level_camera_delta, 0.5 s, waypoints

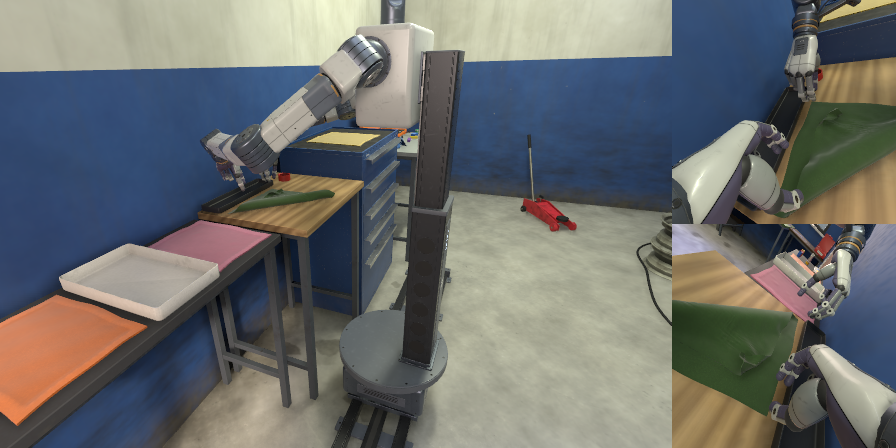R -298 439 1490, 0 100 0, -43 0 -90, 30, tips 15 24 124, 24 69 125, 6 69 126, -10 40 66, -21 39 59. L -369 401 1277, 27 96 10, 31 1 -95, 61, tips 15 -9 124, 24 -84 125, 7 -85 126, -9 -40 66, -21 -39 59. Base. Camera 1343, -1 41 91, 100 3 0

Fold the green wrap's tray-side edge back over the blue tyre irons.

R494550494500499500501t500500500i500501500m500501500r500500499l499500500 L500499501500500500499t500500500m500500499r500500500l500500500 B500500500
